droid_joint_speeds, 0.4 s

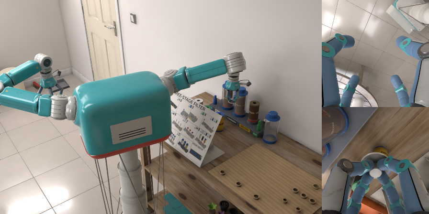R joints 78 140 -114 106 -75 61 52, 110 -681 210, 0 -1 -100, -19 98 -1, 11, tips 0 -12 122, 13 0 122, 0 12 122, -12 0 122. L joints 76 79 -53 125 -73 98 -31, 355 294 346, 0 0 -100, -9 -100 0, 80, tips 0 46 123, 47 0 123, 0 -47 123, -46 0 123. Torso joints 581. Base. Camera -1408 338 1259, 80 -30 -52, -38 -92 -5

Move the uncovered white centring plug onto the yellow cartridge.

[-0.22, -0.15, -0.07, 0.52, -0.32, -0.43, 0.65, 1.00, 0.000, 0.000, 0.000, 0.000, 0.000, 0.000, 0.000, 0.000, 0.000, 0.000, 0.000, 0.000, 0.00, 0.00, 0.00, 0.00, 0.00, 0.00, 0.00, 0.37, 0.000, 0.000, 0.000, 0.000, 0.000, 0.000, 0.000, 0.000, 0.000, 0.000, 0.000, 0.000, 0.000, 0.000, 0.000, 0.000]
